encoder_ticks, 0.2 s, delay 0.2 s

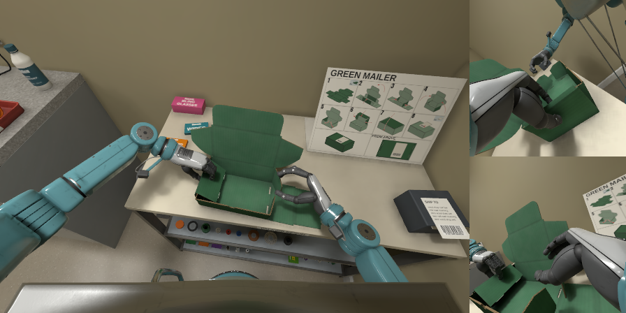R joints -18 20 -7 105 118 -25 -40, 387 -134 113, 30 90 -31, 93 -21 30, 38, tips 15 20 124, 21 73 126, 4 73 125. L joints 41 30 -51 75 104 -67 -83, 431 86 71, -6 -35 -94, 14 92 -35, 19, tips 15 -17 125, 17 -58 123, 6 -44 74. Torso joints 377. Base. Head 0 54. Camera 119 1 623, 58 0 -81, 0 -100 0
1847,2273,1970,3245,3386,1758,1592,38,15,20,124,21,73,126,4,73,125,2517,2389,1469,2897,3232,1282,1098,19,15,-17,125,17,-58,123,6,-44,74,377,0,0,2048,2047,2668

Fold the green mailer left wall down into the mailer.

2006,2610,1598,3372,3333,2176,1777,38,15,21,124,21,74,126,5,73,124,2532,2410,1469,2961,3220,1282,1164,20,16,-19,125,16,-69,125,6,-43,75,377,0,0,2048,2047,2667
